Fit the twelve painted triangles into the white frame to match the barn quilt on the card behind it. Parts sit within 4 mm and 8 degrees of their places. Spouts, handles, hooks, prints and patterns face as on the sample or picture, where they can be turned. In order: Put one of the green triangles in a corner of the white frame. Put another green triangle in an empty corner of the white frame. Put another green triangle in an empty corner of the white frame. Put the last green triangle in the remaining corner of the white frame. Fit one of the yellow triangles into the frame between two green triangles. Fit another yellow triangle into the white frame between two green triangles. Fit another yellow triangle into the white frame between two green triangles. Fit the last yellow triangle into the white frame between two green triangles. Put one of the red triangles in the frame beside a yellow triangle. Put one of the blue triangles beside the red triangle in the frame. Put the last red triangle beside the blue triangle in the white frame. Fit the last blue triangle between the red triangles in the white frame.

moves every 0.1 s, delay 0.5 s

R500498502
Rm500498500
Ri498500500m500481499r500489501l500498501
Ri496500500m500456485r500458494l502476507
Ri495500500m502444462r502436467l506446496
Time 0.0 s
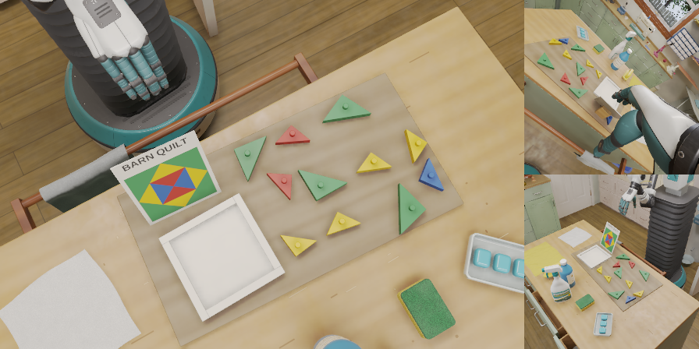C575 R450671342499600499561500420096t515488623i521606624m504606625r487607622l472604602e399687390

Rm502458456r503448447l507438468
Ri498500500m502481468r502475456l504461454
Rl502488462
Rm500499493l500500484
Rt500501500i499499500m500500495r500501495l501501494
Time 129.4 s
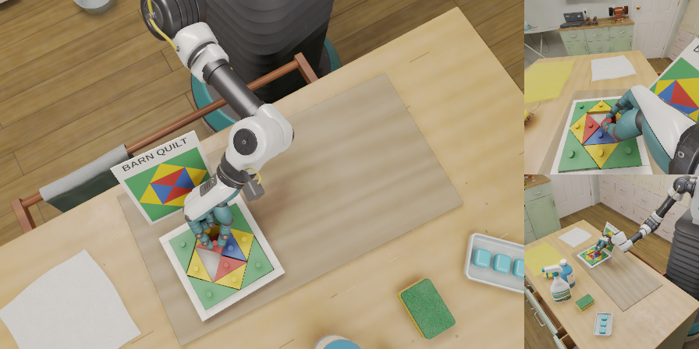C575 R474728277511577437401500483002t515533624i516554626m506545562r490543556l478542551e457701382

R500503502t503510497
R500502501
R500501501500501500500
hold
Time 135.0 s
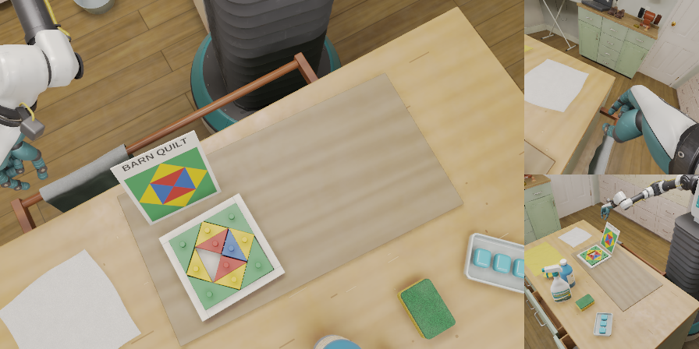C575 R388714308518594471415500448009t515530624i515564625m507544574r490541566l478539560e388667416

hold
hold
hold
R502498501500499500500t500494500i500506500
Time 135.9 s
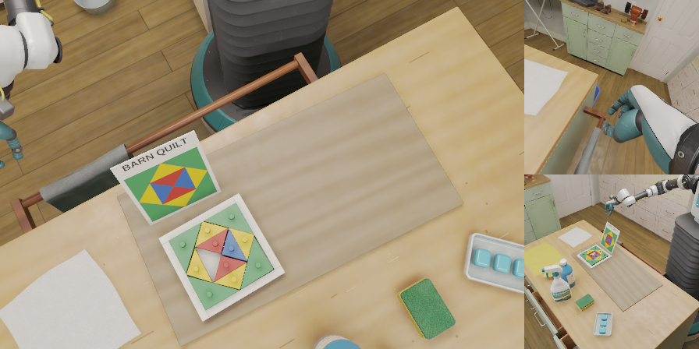C575 R381714313517594470412500452011t515529624i515565625m507544574r490541566l478539560e386667421

R518502506506470504500
R519502506506469504500
R519503506507468505500
R519503506507468505500
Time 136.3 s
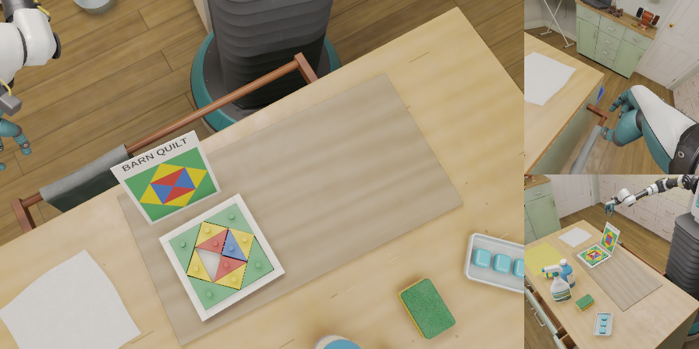C575 R385715314519595477423500436022t515521624i515572625m507544574r490541566l478539560e384662422

R519502507506468504500
R519502508506468504500
R518503508506468504500
R519503509506468503500
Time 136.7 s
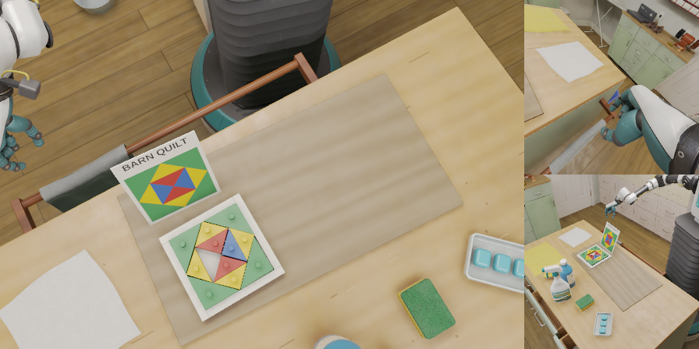C575 R392717317519598496460504408022t515521624i515572625m507544574r490541566l478539560e380654422

R518503509505468503500
R518503510505468503500
R517504510505468503500
R517505510505469502500
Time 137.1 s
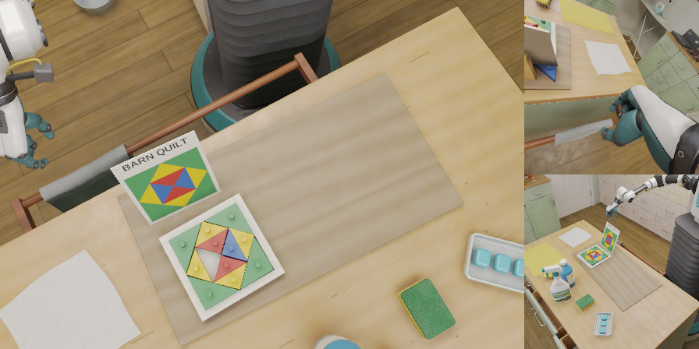C575 R398719320513599509497510401022t515521624i515572625m507544574r490541566l478539560e382656420

R514505509504473501500
R512505508504479501500
R507504506502487501500
R504503503501493500500
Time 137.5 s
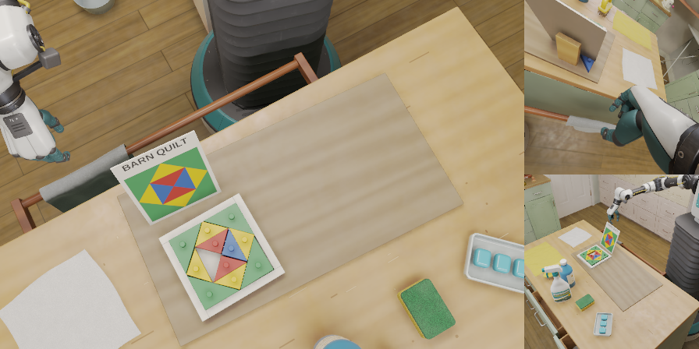C575 R404721324503598520538517409022t515521624i515572625m507544574r490541566l478539560e386664416

R501500502
R501499501
hold
hold
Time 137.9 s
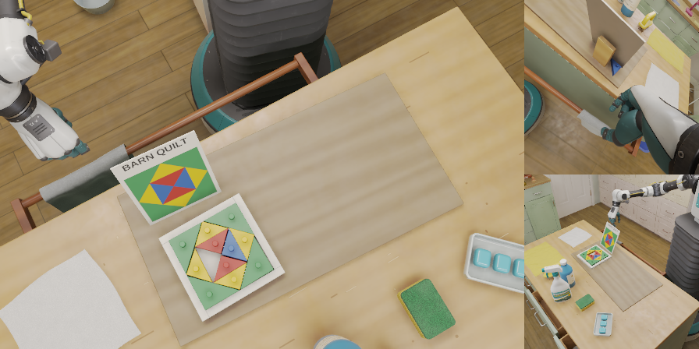C575 R409723327495597524563522425022t515521624i515572625m507544574r490541566l478539560e392671412

Rt515514500i505513500m499498493r500498494l501499495
Rt515524495i505515501
Rt514533486i505515500m499498493
Rt506533483i504515499m499498495r500499497
Rt502530479i503515498
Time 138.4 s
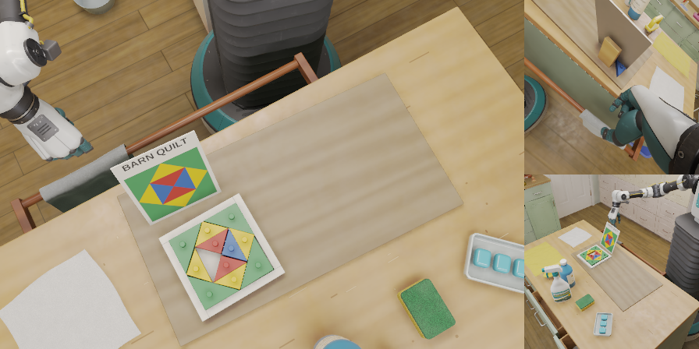C575 R409724328495597524565522427022t515521624i515572625m507544574r490541566l478539560e392671412

Rt500524479i502515497m500499498
Rt500519480i502515496
Rt500513486i501515495
Ri501515494
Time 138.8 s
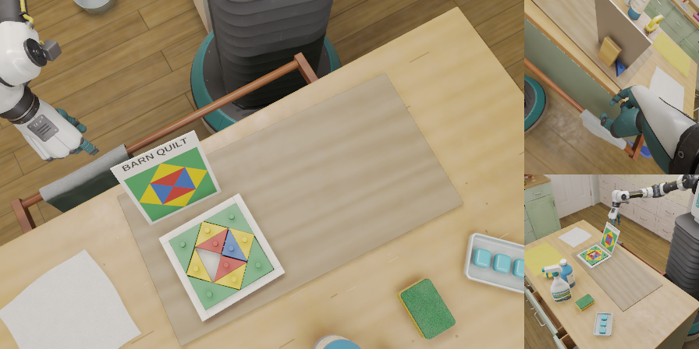C575 R409724327495597524564522427000t531554614i521590626m505541566r490538560l479538555e392671412

Rt500503497i501514493
Ri501511493
Ri501510494
Ri501509493
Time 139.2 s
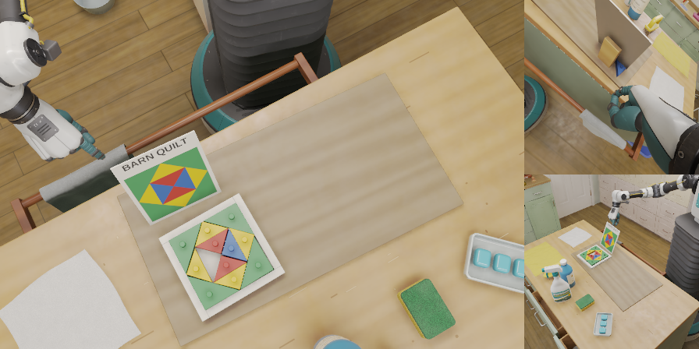C575 R409724327495597524564522427000t531580590i524610621m505540564r490538559l479538555e392671412

Ri501509493
hold
hold
Ri501505495
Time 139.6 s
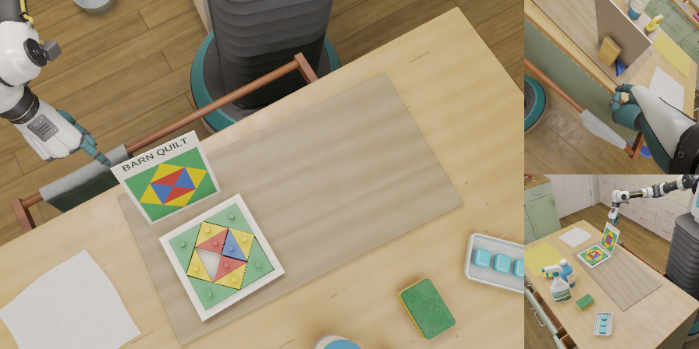C575 R409724327495597524564522427000t531583587i525626613m505540564r490538559l479538555e392671412

Ri501505495
hold
Ri500505495
Ri500505495
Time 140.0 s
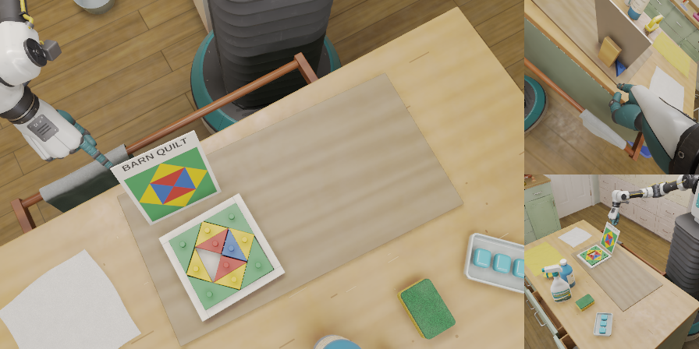C575 R409724327495597524564522427000t531583587i526633608m505540564r490538559l479538555e392671412

Ri500505495
Ri501505495
Ri501505495
Ri501505495
Ri500504495
R502499500i500504495
R503500499500500501500i500504495
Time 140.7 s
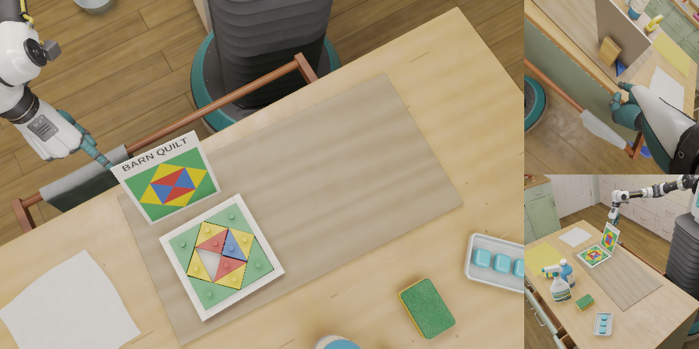C575 R409724327495597524564522427000t531583587i526637604m505540564r490538559l479538555e392671412

R506502495
R511504491i501504495
R516507487
R519508485
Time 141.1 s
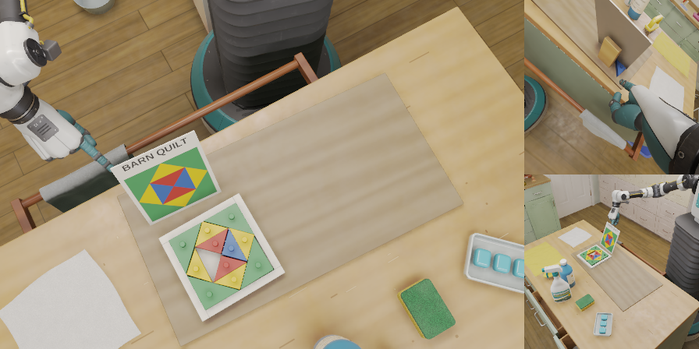C575 R409724327495597524564522427000t531583587i526641600m505540564r490538559l479538555e392672412

R519508484i500500499
R519509484i500499500
R518509485i500498502
R518509487
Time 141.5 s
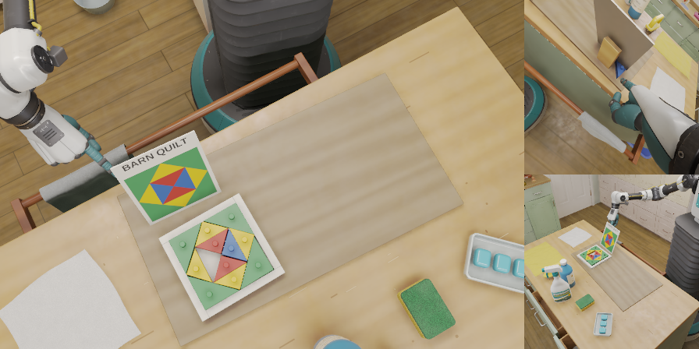C575 R412726324494597525564522427000t531583587i527645595m505540564r490538559l479538555e399677408

R514508490
R508506495500500500500
R502504499
hold
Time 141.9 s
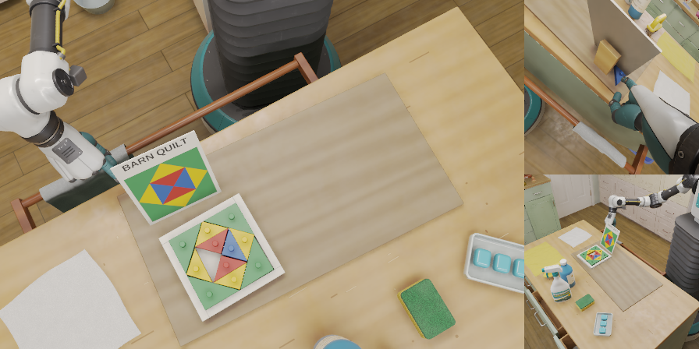C575 R419730318494597525564523427000t531583587i527645595m505540564r490538559l479538555e410684401

hold
hold
hold
hold
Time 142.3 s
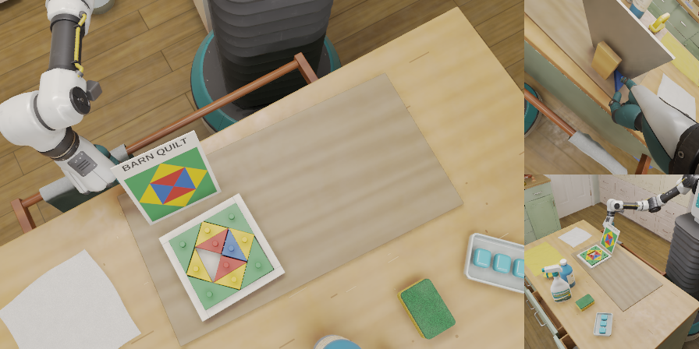C575 R423733315494597525564523427000t531583587i527644596m505540564r490538559l479538555e416686398

hold
R500499502
R500501502
R500502502
R501503501
R501503501
R501503501
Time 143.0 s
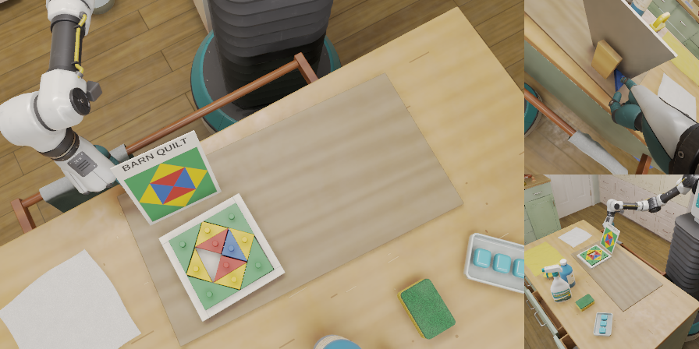C575 R423734315494597525564523427000t531583587i527644596m505540564r490538559l479538555e416686398

R501502501
R501502501i499499501
R501498501i499498502
Ri498497503
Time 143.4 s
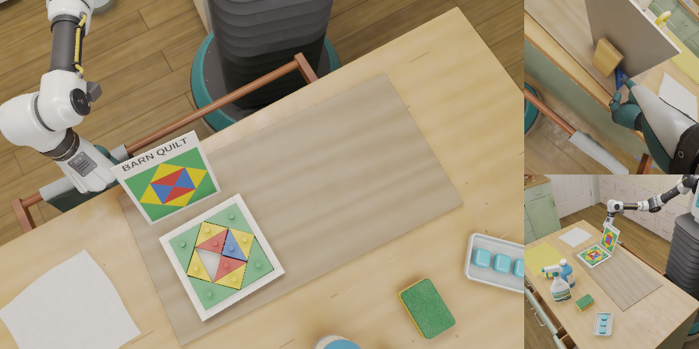C575 R422735315494597525564523427000t531583587i527644596m505540564r490538559l479538555e416687398

Ri498497504
Ri498497504
Ri499496505
Ri499498503
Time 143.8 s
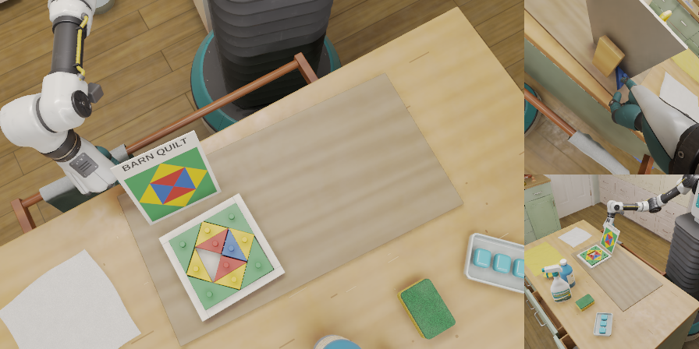C575 R422736315495597524564522427000t531583587i527644595m505540564r490538559l479538555e416687398

Ri500499502
R499500502i501500500
R498500503i502504495
R497499505
R496499507i501504494
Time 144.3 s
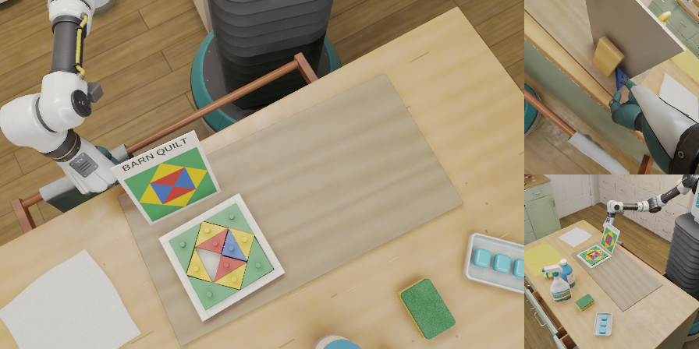C575 R423736315495597524565522427000t531583587i526642598m505540564r490538559l479538555e416687398

R496499506i500504494
R497499505i499501498
Ri499502496
Ri499500500
